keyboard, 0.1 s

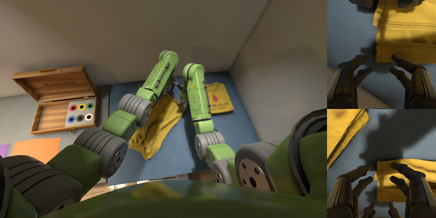R 128 727 408, -1 100 -3, -56 -3 -83, 42, tips 18 -29 147, 18 29 147, -18 29 147, -18 -29 147. L 17 726 487, -2 100 -3, -56 -3 -83, 42, tips 18 29 147, 18 -29 147, -18 -29 146, -18 29 147. Base. Head -6 63. Camera 781, 0 89 45, 100 0 0

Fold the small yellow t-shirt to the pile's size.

R> a1 f5 z5 thumb 0 -1 0 index 0 1 0 middle 0 1 0 ring 0 -1 0 L> a1 f5 z5 thumb 0 1 0 index 0 -1 0 middle 0 -1 0 ring 0 1 0
